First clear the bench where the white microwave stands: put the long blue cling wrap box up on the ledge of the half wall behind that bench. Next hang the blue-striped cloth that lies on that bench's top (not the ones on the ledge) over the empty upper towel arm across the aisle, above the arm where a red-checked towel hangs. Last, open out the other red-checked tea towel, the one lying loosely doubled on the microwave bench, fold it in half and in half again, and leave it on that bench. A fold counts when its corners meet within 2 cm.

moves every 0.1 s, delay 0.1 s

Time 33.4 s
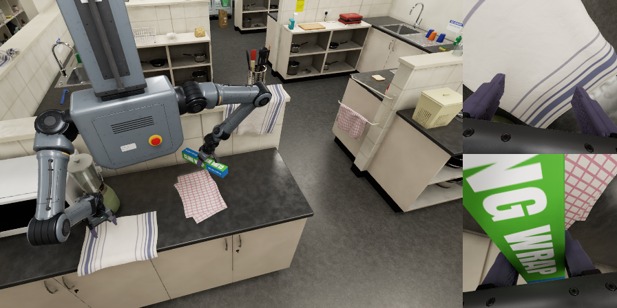C544 R451771516466593516446495416056e532654514 L338792414496599488438488422094e356682351

R452472502499485501500
R453471501499486501500
R454470500499487501500
R455468500500488501500e468515528
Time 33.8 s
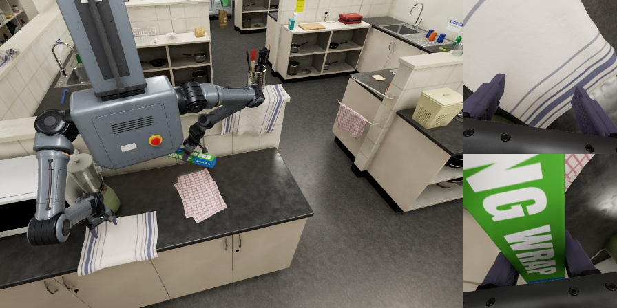C544 R426757516462593505470493405056e521662524 L338792414496599488438488422094e356682351

R456466501500488500500e463512533
R457465501500489500500e459511533
R458464500501490501500e456507531
R459463500501491501500e453501531
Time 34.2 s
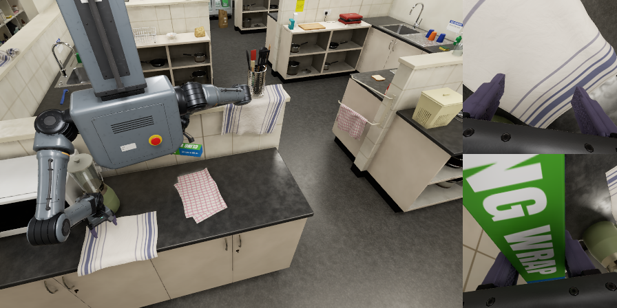C544 R409744516462592499485493401056e508666535 L338792414496599488438488422094e356681351

R460462500500492501500e452495530
R460462500501492501500e450490528
R460462500501492501500e449476528
R459462501501492501500e451462527
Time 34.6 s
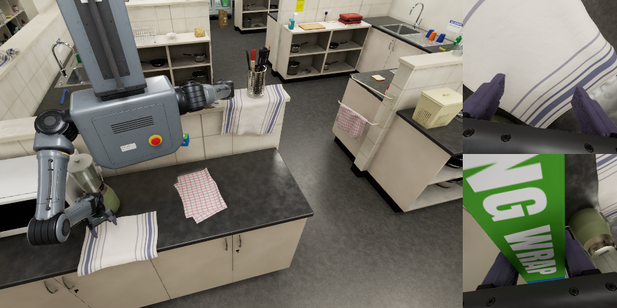C544 R389725516460592495499494400056e481661550 L338792414496599488438488422094e356682351

R460462501501492501500e452456521
R460462500500492501500e458458515
R460462500500492501500e461464509
R460462501501492501500e463463505
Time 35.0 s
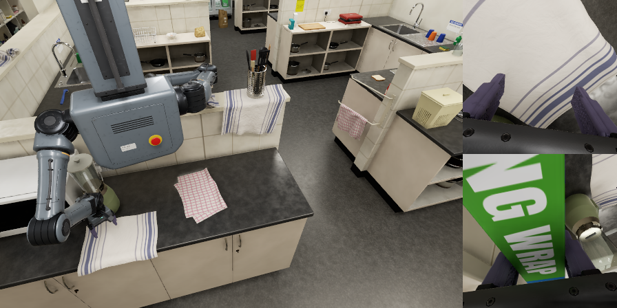C544 R374711516460591492510495401056e466647556 L338792414496599488438488422094e356682351

R459463501501492501500e463463502
R456467504501493501500
R453473507501495501500
R451481512501496501500
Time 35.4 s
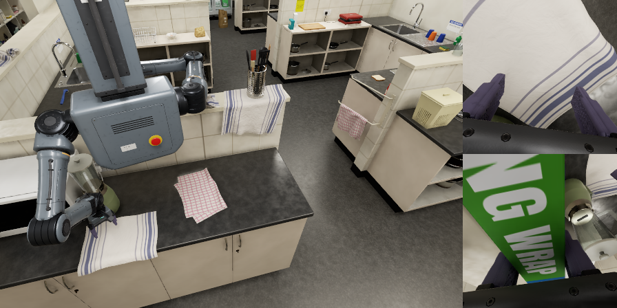C544 R355695516460591488522497402056e448633557 L338792414496599488438488422094e356682351

R450489516
R449495518501499501500
R449498520
R449500521501501500500e458490481
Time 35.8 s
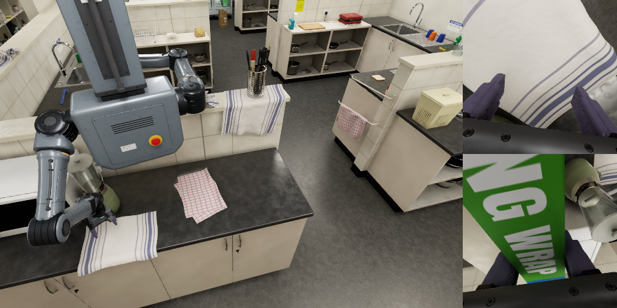C544 R330689523460591487527498404056e426628550 L338792414496599488438488422094e356682351

R449499521
R449499521502500500500
R452502520
R461509516
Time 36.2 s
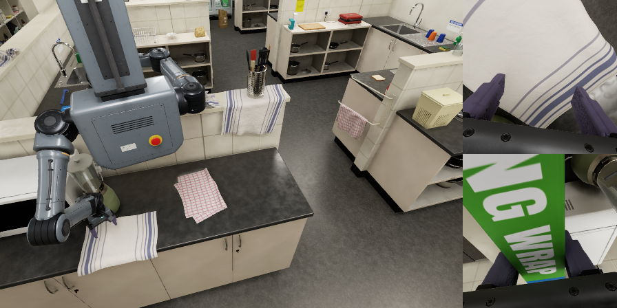C544 R308689531461591488527499404056e406624537 L338792414496599488438488422094e356682351

R473517513501501500500
R484524509
R491527506
R495526504
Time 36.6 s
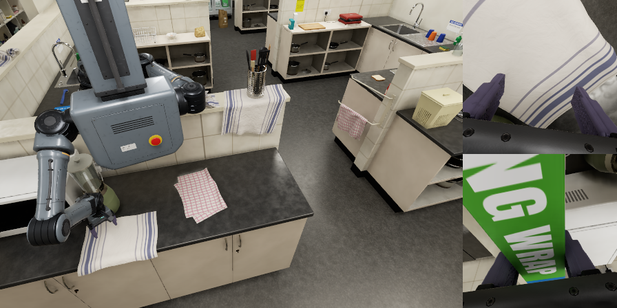C544 R297697536461591489526500403056e396629528 L338792414496599488438488422094e356682351

R497522503
R499513502
hold
hold
